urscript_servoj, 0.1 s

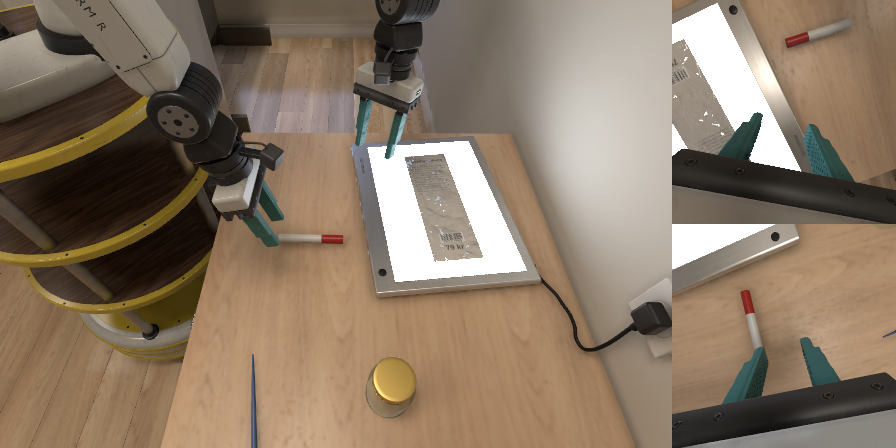R joints -37 55 -5 111 -12 4 2, 523 159 126, 19 18 -97, 68 -73 0, 44. L joints 74 62 57 99 -61 55 -70, 522 423 151, 2 -19 -98, -98 -22 2, 56. Camera 876 -18 646, -44 40 -80, 69 72 -1
servoj([-0.6404, 0.9638, -0.0924, 1.9454, -0.2097, 0.0618, 0.0375]) # right
rq_move(152) # right
servoj([1.2874, 1.0884, 0.9930, 1.7317, -1.0638, 0.9559, -1.2189]) # left
rq_move(126) # left

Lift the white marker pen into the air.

servoj([-0.7366, 1.0366, -0.1116, 1.8910, -0.1661, 0.0503, 0.0869]) # right
servoj([1.3470, 1.0843, 1.0329, 1.8069, -1.0457, 0.9646, -1.3536]) # left
rq_move(144) # left
